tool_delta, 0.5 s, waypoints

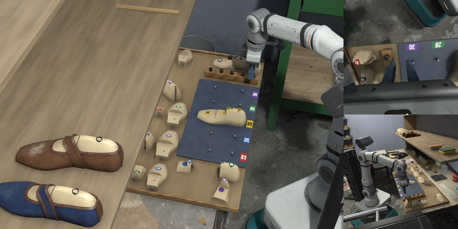R 291 1209 1450, 0 100 0, -23 0 -97, 24. Base. Camera 1293, 0 70 72, 100 0 0

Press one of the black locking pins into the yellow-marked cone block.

R504462511501500500500
